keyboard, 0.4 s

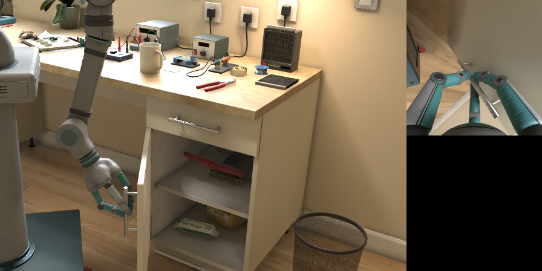R -195 801 1349, 57 82 -8, 81 -57 -14, 7, tips 0 -19 177, 8 3 178, -11 8 179. Camera 1267, 2 37 93, 100 -5 0

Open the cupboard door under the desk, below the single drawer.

> a2 z28 thumb 0 -16 4 index 24 14 5 middle -20 11 5
